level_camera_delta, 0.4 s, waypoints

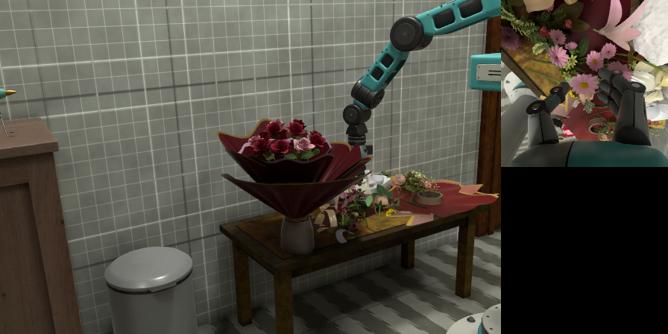R 337 481 1584, -1 100 0, -13 0 99, 41, tips 0 -28 122, 19 26 123, 0 27 124, -19 25 123. Camera 604, -1 25 97, 100 6 0

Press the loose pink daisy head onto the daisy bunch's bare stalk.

R501506500500500500497t500501499i500500500m500498500r500500500
